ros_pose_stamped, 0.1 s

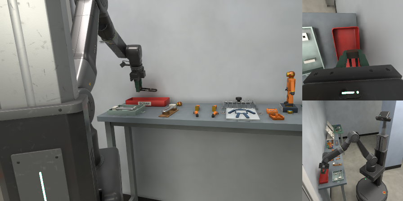R 630 -280 901, 35 -8 -93, 81 -48 35, 31. Base. Camera -561 -142 1064, 97 -17 -20, -18 -98 -7
pose: {position: {x: 0.6297, y: -0.2799, z: 0.9014}, orientation: {x: 0.849, y: 0.495, z: 0.136, w: 0.125}}
gripper: {position: 0.0311}
base: {forward: 0.0000, left: 0.0000, turn_left: 0.000}

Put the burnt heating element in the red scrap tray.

pose: {position: {x: 0.6292, y: -0.2800, z: 0.8992}, orientation: {x: 0.849, y: 0.495, z: 0.136, w: 0.125}}
gripper: {position: 0.0178}
base: {forward: 0.0001, left: 0.0000, turn_left: 0.000}
